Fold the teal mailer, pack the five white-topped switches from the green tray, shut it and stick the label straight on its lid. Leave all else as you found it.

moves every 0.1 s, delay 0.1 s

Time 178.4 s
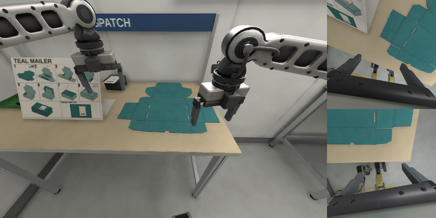C539 R537565314500600500598500519110e605520294 L445553342500600500598500519110e406509283 E490539

hold
R500498500 L500498500
R500491500e500491500 L500492500e500492500
R500483500e500483500 L500483500e500483500
R500478500e500479500 L500477500e500478500
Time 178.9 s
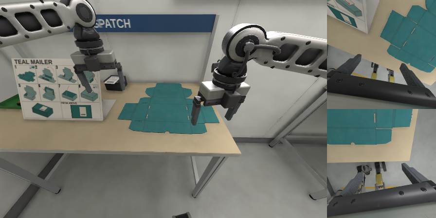C539 R537564314500600500598500519110e605520294 L445552342500600500598500519110e406509283 E490539

R500474500e499477500 L500474500e501477500
R500476500e500478500 L500477500e501478500
R500480500e500480500 L500480500e500480500
R500481500e500480500 L500481500e500480500
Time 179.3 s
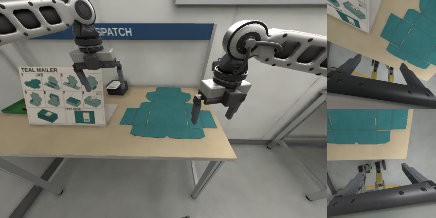C539 R537563314500600500598500519110e605520294 L445551342500600500598500519110e406508283 E490539

R500481500e500480500 L500480500e500480500
R500481500e500481500 L500480500e500480500
R500484500e500482500 L500484500e499482500
R500491500e501487500 L500492500e498488500
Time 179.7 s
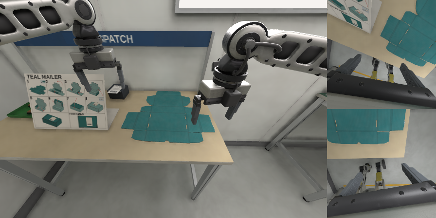C539 R537564314500600500598500519110e605520294 L445551342500600500598500519110e406509283 E490539

hold
hold
hold
hold
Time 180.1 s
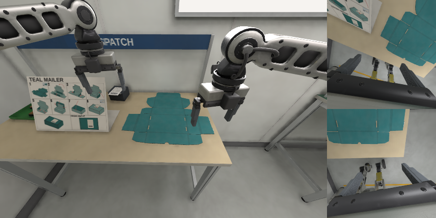C539 R537565314500600500598500519110e605521294 L445553342500600500598500519110e406509283 E490539

hold
B504500497
B515500491
B530500483
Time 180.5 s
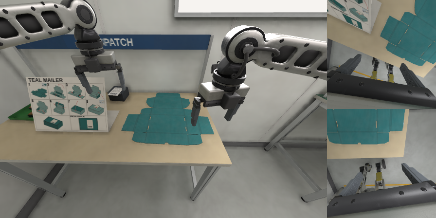C539 R537565315500600500598500519110e605521295 L445553343500600500598500519110e406509283 E490539

B543499475
R500501502 L501501503 B552498469
B557498466
L501500500 B557498466
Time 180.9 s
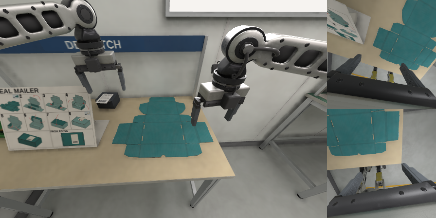C539 R537565314500600500598500519110e605521294 L445553343500600500598500519110e406509283 E490539

B554499468
B546499473
B535499479
B522499487
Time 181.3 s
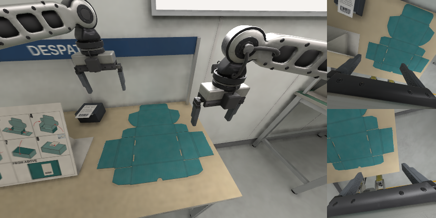C539 R537565314500600500598500519110e605520294 L445553342500600500598500519110e406509282 E490540

L500499498
L499499498
hold
hold
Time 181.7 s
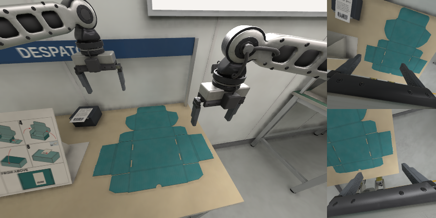C539 R537565314500600500598500519110e605521295 L445553342500600500598500519110e406509283 E490539

hold
hold
hold
E502502
E516511
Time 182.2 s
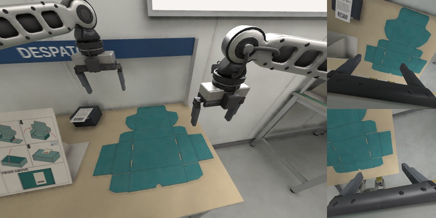C539 R537565314500600500598500519110e605520294 L445553342500600500598500519110e406509283 E490539

E532523
E539527
E529520
hold
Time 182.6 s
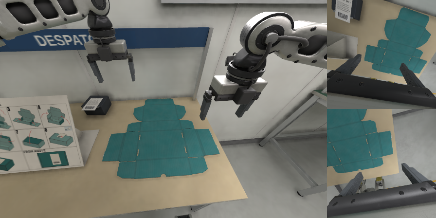C544 R547563310500600500600500506110e612519281 L459551349500600500600500506110e413508294 E497544

hold
hold
hold
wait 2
R494500499497509508460 L508522510505501500460
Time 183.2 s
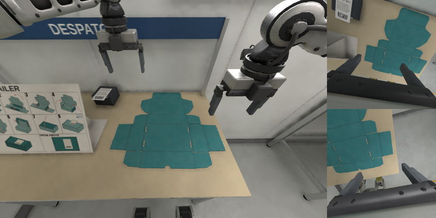C546 R549563308500600500600500503110e614518278 L463551351500600500600500503110e415507298 E499546

R487498498494520517460 L515545520510501500460
R479493499490528525460 L518553523512501500460
R471487501486533530460 L518552523513502500460e507522508
R468479506483535531460 L517552523512502500460e511521508
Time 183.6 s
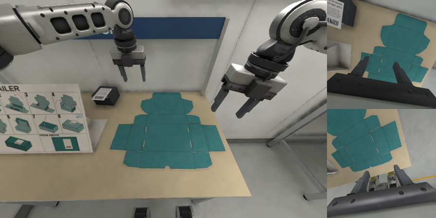C546 R542561308470595493591526469054e618523272 L469569359500599514600500501039e418517301 E499546

R469473511482535531461 L518552523512502500470e514522508
R473468517480534531500 L518552524513502500500
R477463522478533531500 L517548522512502499500
R481460527476532530500 L510529513508501499500
